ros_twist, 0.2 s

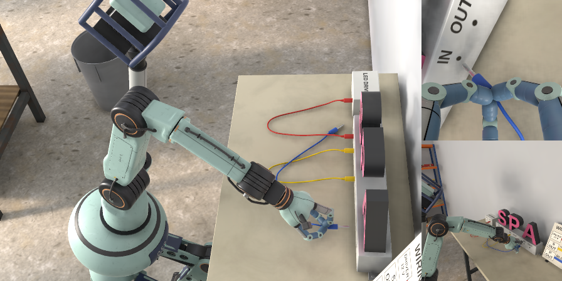R 612 -23 901, 66 14 -74, -72 -15 -67, 1, tips 0 -7 130, 8 3 133, -9 3 133. Base. Camera 813 -894 2227, -33 60 -73, 93 35 -14

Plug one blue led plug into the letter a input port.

twist: {linear: {x: 0.007, y: 0.002, z: 0.002}, angular: {x: 0.00, y: 0.02, z: 0.00}}
gripper: {position: 0.000}
thumb: {thumb_x: 0.000, thumb_y: 0.000, thumb_z: 0.000}
index: {index_x: 0.000, index_y: 0.000, index_z: 0.000}
middle: {middle_x: 0.000, middle_y: 0.000, middle_z: 0.000}
cmd_vel: {linear: {x: 0.000, y: 0.000}, angular: {z: 0.00}}
